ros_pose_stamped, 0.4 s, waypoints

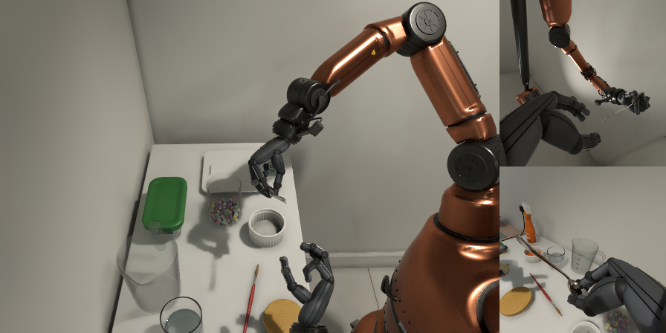R 507 -97 206, -9 59 -80, 99 13 -2, 0, tips 13 26 104, 20 38 104, 6 40 105, -8 36 47. L 468 69 216, 51 -73 46, 86 44 -26, 30, tips 13 -18 104, 20 -60 105, 5 -61 105, -8 -34 55. Camera 561 525 851, -2 -74 -68, -100 3 0
right_pose: {position: {x: 0.5065, y: -0.0969, z: 0.2058}, orientation: {x: -0.628, y: -0.712, z: -0.201, w: 0.241}}
right_gripper: {position: 0.0000}
right_thumb: {thumb_x: 0.0132, thumb_y: 0.0264, thumb_z: 0.1040}
right_index: {index_x: 0.0199, index_y: 0.0378, index_z: 0.1041}
right_middle: {middle_x: 0.0057, middle_y: 0.0401, middle_z: 0.1053}
right_ring: {ring_x: -0.0085, ring_y: 0.0361, ring_z: 0.0473}
left_pose: {position: {x: 0.4682, y: 0.0685, z: 0.2155}, orientation: {x: 0.169, y: 0.493, z: -0.504, w: 0.689}}
left_gripper: {position: 0.0300}
left_thumb: {thumb_x: 0.0126, thumb_y: -0.0179, thumb_z: 0.1041}
left_index: {index_x: 0.0197, index_y: -0.0602, index_z: 0.1049}
left_middle: {middle_x: 0.0051, middle_y: -0.0607, middle_z: 0.1052}
left_ring: {ring_x: -0.0085, ring_y: -0.0339, ring_z: 0.0554}

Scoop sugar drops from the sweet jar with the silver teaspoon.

right_pose: {position: {x: 0.5066, y: -0.0970, z: 0.2058}, orientation: {x: -0.627, y: -0.712, z: -0.201, w: 0.243}}
right_thumb: {thumb_x: 0.0158, thumb_y: 0.0475, thumb_z: 0.0959}
right_index: {index_x: 0.0176, index_y: 0.0325, index_z: 0.1019}
right_middle: {middle_x: 0.0031, middle_y: 0.0271, middle_z: 0.0963}
left_pose: {position: {x: 0.4658, y: 0.0385, z: 0.2304}, orientation: {x: 0.175, y: 0.364, z: -0.546, w: 0.734}}
left_gripper: {position: 0.0302}
left_thumb: {thumb_x: 0.0127, thumb_y: -0.0177, thumb_z: 0.1041}
left_index: {index_x: 0.0196, index_y: -0.0603, index_z: 0.1049}
left_middle: {middle_x: 0.0051, middle_y: -0.0611, middle_z: 0.1048}
left_ring: {ring_x: -0.0085, ring_y: -0.0340, ring_z: 0.0561}
